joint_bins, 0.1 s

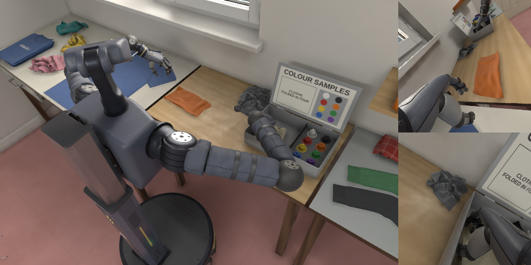R joints 64 66 -84 114 42 -51 70, 528 -256 20, 2 17 -99, 100 -5 2, 28, tips 15 17 124, 15 76 125, 6 43 74, -10 40 66, -21 39 60. L joints 62 70 -62 88 116 -62 -56, 541 346 112, 6 -12 -99, -47 87 -14, 50, tips 15 -15 124, 24 -79 126, 7 -79 125, -10 -40 66, -21 -39 60. Torso joints 601. Base. Camera -259 -649 1006, 47 47 -75, 61 -79 -11

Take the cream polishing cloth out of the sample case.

128 128 128 128 128 128 128 22 129 135 126 129 121 126 128 128 126 128 128 127 128 128 126 128 128 128 128 128 128 128 133 128 128 128 128 128 128 128 128 128 128 128 128 128 128 128 128 128 128 128
